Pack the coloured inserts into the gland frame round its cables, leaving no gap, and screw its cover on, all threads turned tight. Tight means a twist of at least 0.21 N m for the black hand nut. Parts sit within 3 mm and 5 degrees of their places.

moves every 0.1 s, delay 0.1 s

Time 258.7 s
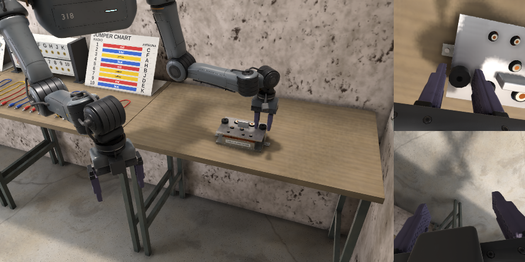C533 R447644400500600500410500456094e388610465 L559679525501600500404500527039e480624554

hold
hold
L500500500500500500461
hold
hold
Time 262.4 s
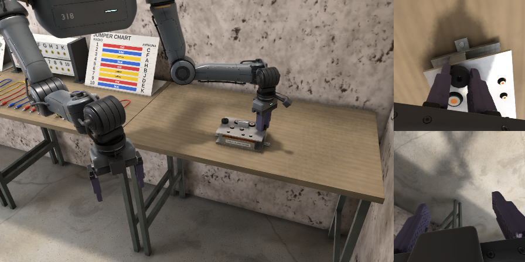C533 R447643400500600500410500456094e388610465 L559679525500600500422500437027e481623542

hold
hold
L500500500500499500512
hold
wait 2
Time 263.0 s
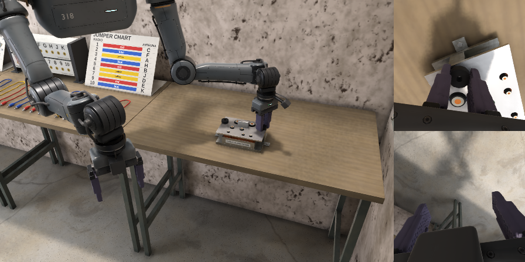C533 R447644400500600500410500456094e388610465 L559679525500600500418500442027e482623542

hold
hold
L500500500500491500500
L500500500500470500500
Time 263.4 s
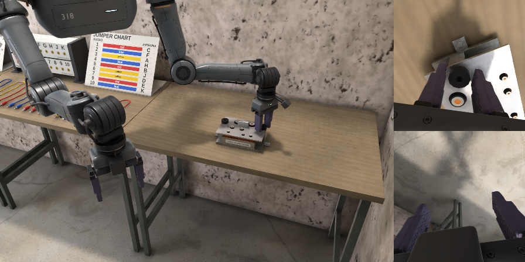C533 R447644400500600500410500456094e388610465 L559679525500600500420500440039e482623542

L500500500500452500500
L500500500500446500500
L500500500500446500500
L500500500500445500500
